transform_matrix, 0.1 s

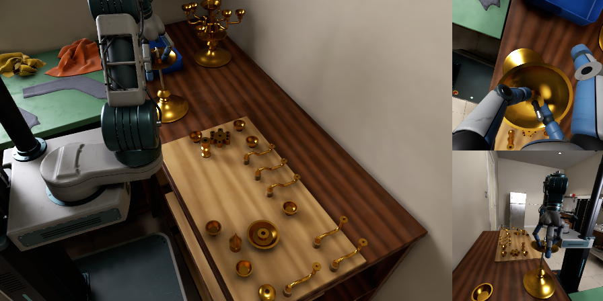R 350 405 228, 7 12 -99, 94 -34 2, 19, tips 0 -4 156, 98 0 156, 0 34 157, -98 0 156. Base. Camera 224 -656 853, 24 65 -72, 94 -35 -1
matrix: 0.338 0.939 0.066 0.350 0.931 -0.344 0.121 0.405 0.136 0.020 -0.990 0.228; gripper: 0.019; thumb: 0.000 -0.004 0.156; index: 0.098 0.000 0.156; middle: 0.000 0.034 0.157; ring: -0.098 0.000 0.156
base: 0.000 0.000 0.000

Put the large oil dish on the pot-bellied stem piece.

matrix: 0.325 0.937 0.126 0.350 0.900 -0.348 0.261 0.405 0.289 0.029 -0.957 0.214; gripper: 0.004; thumb: 0.000 0.010 0.148; index: 0.098 0.000 0.155; middle: 0.000 0.011 0.147
